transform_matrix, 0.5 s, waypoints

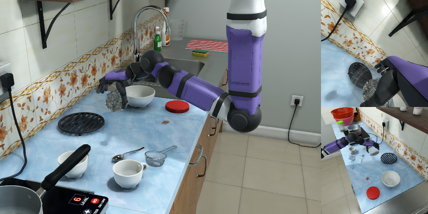R 417 -116 158, 28 -14 -95, 92 -26 31, 93, tips 14 -10 121, 21 101 120, 4 95 123, -12 94 120, -28 94 103. Base. Camera -57 975 645, 24 -88 -40, -96 -27 2
matrix: 0.291 0.915 0.278 0.417 0.955 -0.261 -0.142 -0.116 -0.058 0.307 -0.950 0.158; gripper: 0.093; thumb: 0.014 -0.010 0.121; index: 0.021 0.101 0.120; middle: 0.004 0.095 0.123; ring: -0.012 0.094 0.120; little: -0.028 0.094 0.103
base: 0.000 0.000 0.000

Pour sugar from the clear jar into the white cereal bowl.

matrix: 0.291 0.916 0.277 0.417 0.955 -0.260 -0.142 -0.117 -0.058 0.306 -0.950 0.158; gripper: 0.078; thumb: 0.013 0.014 0.124; index: 0.021 0.088 0.122; middle: 0.004 0.085 0.123; ring: -0.012 0.090 0.120
base: -0.002 -0.152 0.004
